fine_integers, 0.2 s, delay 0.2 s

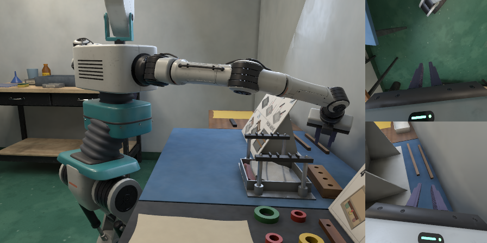R 486 -665 872, 66 24 -71, 22 -97 -12, 32. L 332 276 930, 15 20 -97, -79 62 0, 19. Base. Camera -613 -938 1180, 73 65 -23, 67 -75 0
48586,-66540,87212,-27280,-2416,-10860,3191,33205,27587,92985,-12728,26221,1655,1914,0,0,0

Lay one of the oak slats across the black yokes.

53805,-61398,85113,-25619,-5853,-12617,3191,33206,27589,92981,-12730,26225,1661,1914,-2,-3,0
